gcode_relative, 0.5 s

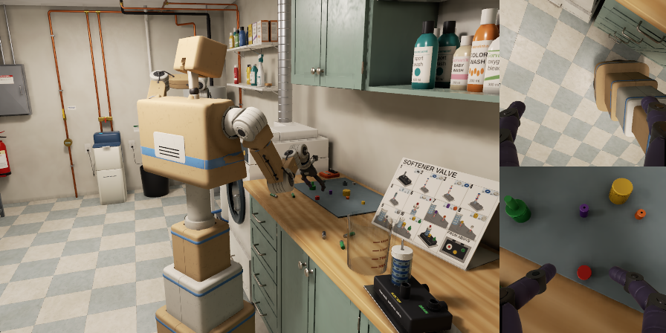R 559 -210 72, 54 -7 -84, -13 -99 0, 59, tips 0 -38 146, 0 37 147. L 365 369 275, 0 0 -100, 0 -100 0, 126, tips 0 75 146, 0 -74 147. Base. Camera -915 -1147 642, 71 66 -26, 68 -74 -2

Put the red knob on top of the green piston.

T1 G91 G1 X1.2 Y-3.1 Z-0.6 A0.0 B0.0 C0.0 S58.6
